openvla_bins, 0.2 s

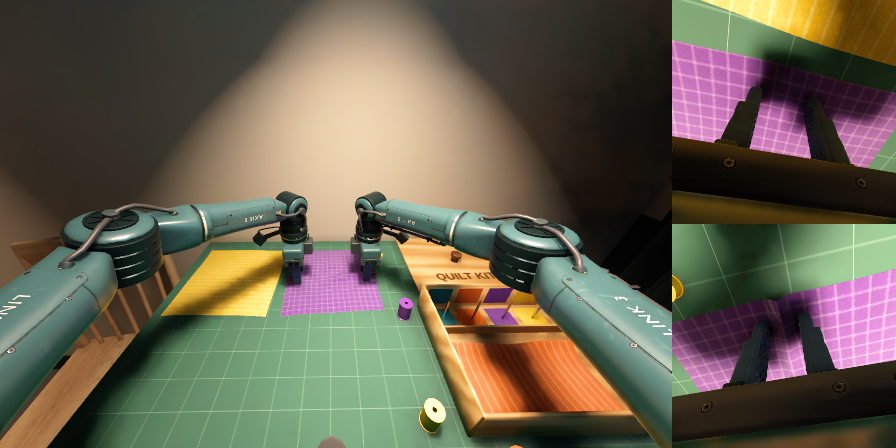R 84 137 638, 0 86 51, 3 51 -86, 28. L -105 139 628, 0 86 50, -4 -50 86, 42. Base. Head -1 31. Camera 1259, 0 -86 -51

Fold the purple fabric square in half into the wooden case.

128 128 128 128 128 128 65 128 128 127 129 128 128 101 128 128 128 128 128
